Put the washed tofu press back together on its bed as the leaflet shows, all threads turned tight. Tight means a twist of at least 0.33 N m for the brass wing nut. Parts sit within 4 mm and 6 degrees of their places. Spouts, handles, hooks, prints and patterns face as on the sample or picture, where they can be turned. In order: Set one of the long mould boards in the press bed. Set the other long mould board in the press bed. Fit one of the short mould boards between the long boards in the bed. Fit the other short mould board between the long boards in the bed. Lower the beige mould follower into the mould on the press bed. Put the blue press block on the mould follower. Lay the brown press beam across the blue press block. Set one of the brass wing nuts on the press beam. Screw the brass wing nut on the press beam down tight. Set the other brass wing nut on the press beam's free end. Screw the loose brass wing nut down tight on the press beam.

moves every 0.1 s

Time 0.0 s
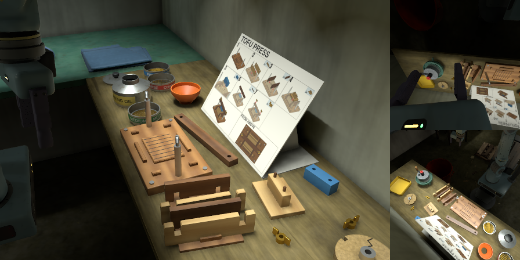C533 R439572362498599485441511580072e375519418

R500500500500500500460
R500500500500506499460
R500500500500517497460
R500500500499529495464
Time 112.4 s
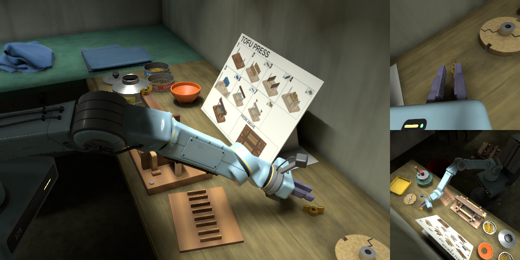C533 R570653412588546494494499400020e457589396

R502499498500498507500
R501501499500498505500
R501503499500498504500
R500509499500499505500
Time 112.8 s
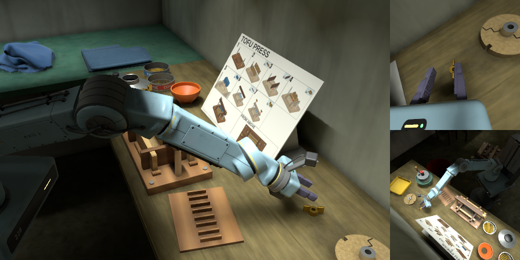C533 R571653411584554497497499400038e457586403

R499511498500499506500
R501500499500499504500
R503492498500498503500
R504495499500497504500
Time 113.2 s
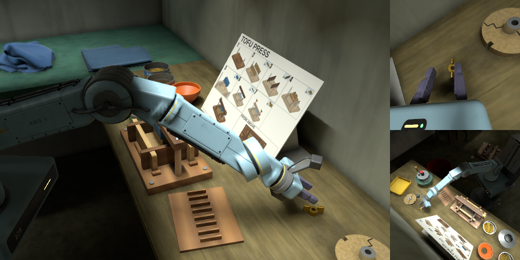C533 R572653411581559500500500400038e458587418

R503500498500497507500
R502503497500498508500
R502505497500498507500
R502508496500499505500
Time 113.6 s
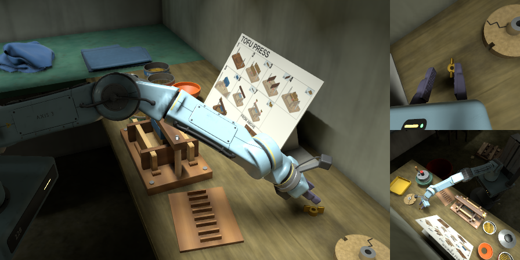C533 R573654410574567503504501400038e460593425

R501507498499499503500
hold
R500501500500500501500
R500500499
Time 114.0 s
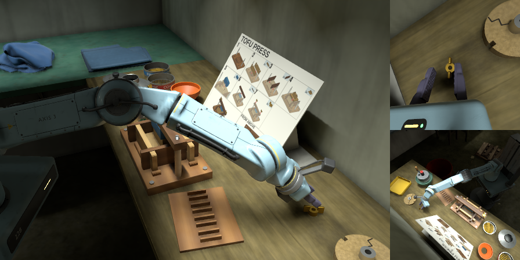C533 R573656409572569503505500400038e461596425

hold
hold
hold
R503507501500502500500
R505514501500504500500
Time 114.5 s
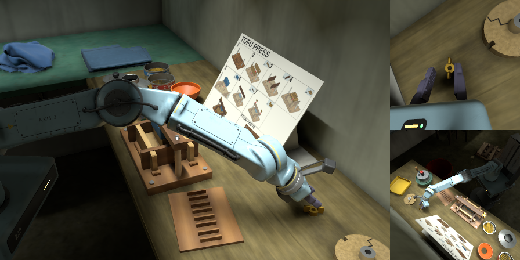C533 R574657409572569503503500400038e461598426

R505519502500504500500
R502518501
R501515501
R501511501
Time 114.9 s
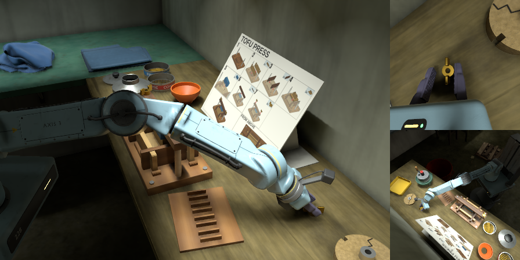C533 R575664410572570500500500400038e462604426

R500507502
R499503502
hold
hold
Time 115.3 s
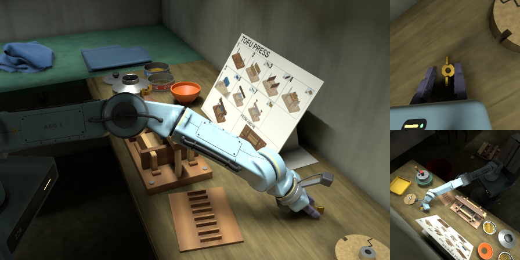C533 R575666411572569500500500400038e463605427

R501500500500500500462
hold
hold
hold
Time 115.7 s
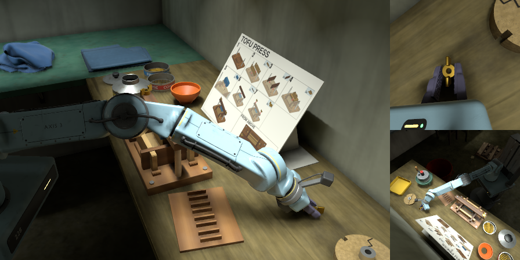C533 R575666411572569500500500400023e463606427

hold
hold
hold
hold
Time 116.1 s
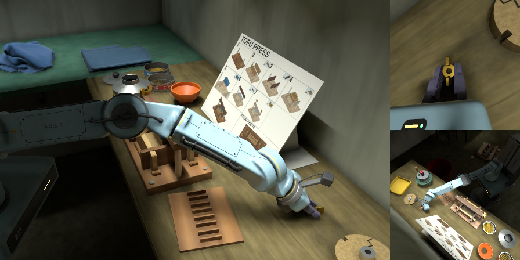C533 R575666411572570500500500400022e463606427

R499490500
R499478500
R497463502500499500500
R494454503500498500500
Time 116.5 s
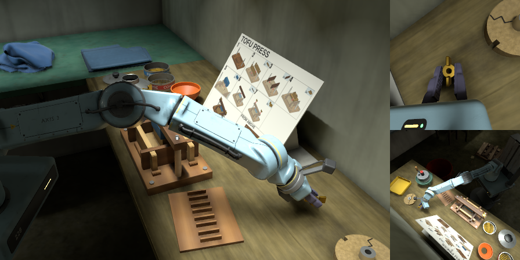C533 R574655411572569501501500400022e461599428

R487449506500495500500
R481449508500493500500
R474454510500490500500
R467460513500487501500
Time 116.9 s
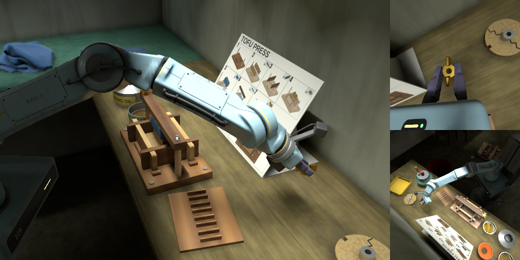C533 R565634415572569510514500401022e454577428

R459467516500484501500
R453474519500482501500
R451483520501482501500
R449489521501481501500
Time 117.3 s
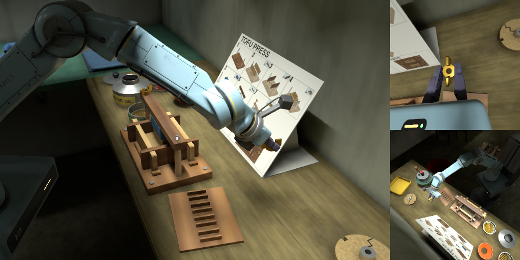C533 R544624424566569528539500408022e440555422

R449495520500481500500e473469486
R449499520500480500500
R449500520500480501500
R449501518500481501500
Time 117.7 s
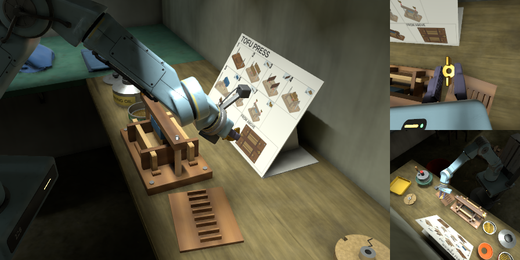C533 R522622433555570546564500423022e428542417

R448502519500481501500
R449503519501481501500
R449503518501481501500
R454504515500483501500
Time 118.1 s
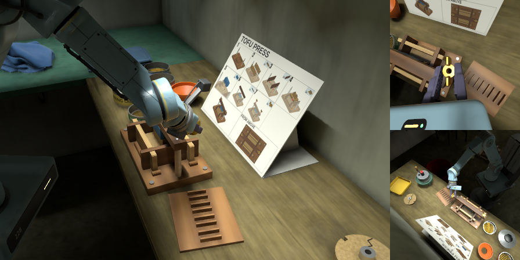C533 R500623441540570560583500444022e419535413

R467507512500487501500
R480508508500492501500
R492506503
hold
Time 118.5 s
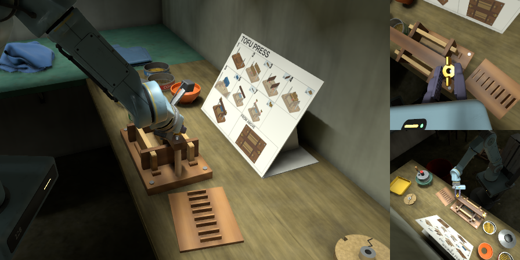C533 R492626444534570563588501452022e416534413

R499501500
hold
hold
hold
R501502500500499500500
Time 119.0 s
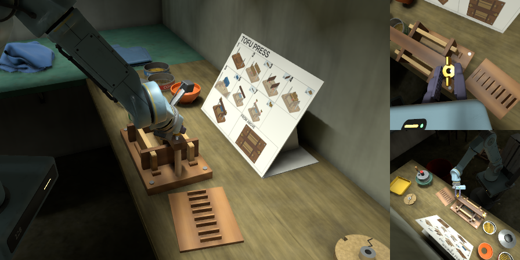C533 R492626444534570563588501452022e416534413

R501504500
R500505500
R499505500
R500504500
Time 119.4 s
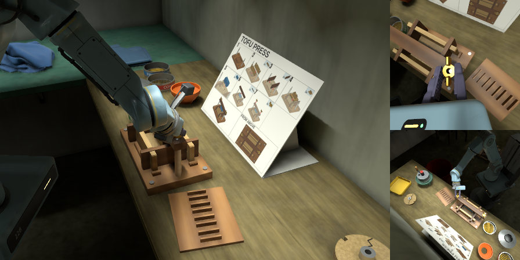C533 R492628444533570563588501453022e418535412

R500504500
R500503501501502500500
R500502500500505500500
R500502500500509500500
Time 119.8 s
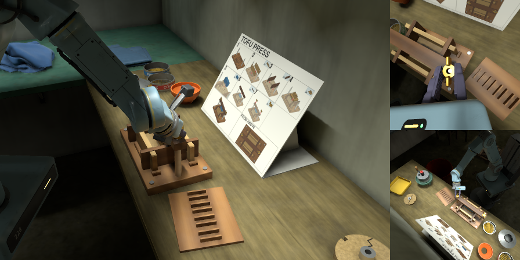C533 R492629444536570562586501448022e418535412

R500502500500512500500
R500502500500514500500
R500502500500514500500
R500502500500511500500
